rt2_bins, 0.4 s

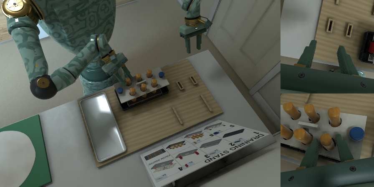R 446 -52 129, 72 7 -69, 9 -100 0, 35. L 562 277 181, 42 -15 -89, -33 -94 0, 44. Base. Camera 843 -305 912, -34 28 -89, 68 73 -3

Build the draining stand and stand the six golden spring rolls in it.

0 125 128 134 128 128 128 168 128 128 128 128 128 128 152 128 128 128
